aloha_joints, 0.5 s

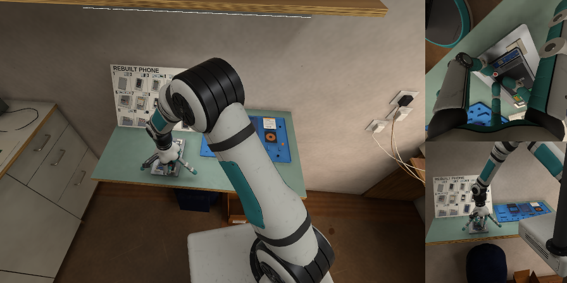R joints -31 41 104 -1 35 47, 515 272 27, 1 -1 -100, 97 -26 1, 24, tips 0 -20 133, 113 -37 129, 12 16 132, -11 16 132, -112 -36 130. Torso joints 818. Base. Camera 16 176 817, 60 -11 -79, -17 -99 0
[-0.542, 0.716, 1.808, -0.018, 0.614, 0.820, 0.15, 0.000, -0.020, 0.133, 0.113, -0.037, 0.129, 0.012, 0.016, 0.132, -0.011, 0.016, 0.132, -0.112, -0.036, 0.130, 0.818, 0.000, 0.000, 0.000]

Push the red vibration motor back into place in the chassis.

[-0.542, 0.726, 1.806, -0.010, 0.610, 0.813, 0.15, 0.000, -0.020, 0.133, 0.113, -0.037, 0.129, 0.012, 0.016, 0.132, -0.011, 0.016, 0.132, -0.113, -0.036, 0.129, 0.818, 0.000, 0.000, 0.000]
